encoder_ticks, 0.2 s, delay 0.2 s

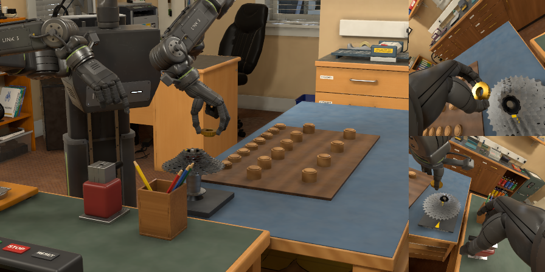R joints 109 56 -93 111 96 -59 40, 511 -135 247, -12 27 -95, 92 39 0, 48, tips 12 -2 105, 12 80 105, 5 37 62, -8 34 55, -18 32 50. L joints 128 5 -132 88 101 -81 126, 557 81 178, 0 0 -100, -52 -86 0, 34, tips 13 -15 104, 20 -61 105, 6 -62 105, -8 -36 47, -18 -35 43. Torso joints 704. Base. Camera 1883 -557 557, -87 41 -26, 43 90 -1
3284,2689,995,3308,3139,1379,2502,48,12,-2,105,12,80,105,5,37,62,-8,34,55,-18,32,50,3500,2107,541,3050,3202,1127,3486,34,13,-15,104,20,-61,105,6,-62,105,-8,-36,47,-18,-35,43,704,0,0,2048

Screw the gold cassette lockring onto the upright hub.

3284,2687,995,3308,3138,1378,2504,48,12,-2,105,12,80,105,5,37,62,-8,34,55,-17,33,49,3501,2109,541,3052,3201,1129,3486,19,14,-27,102,19,-56,104,5,-57,104,-8,-35,48,-18,-35,43,704,2,-5,2000
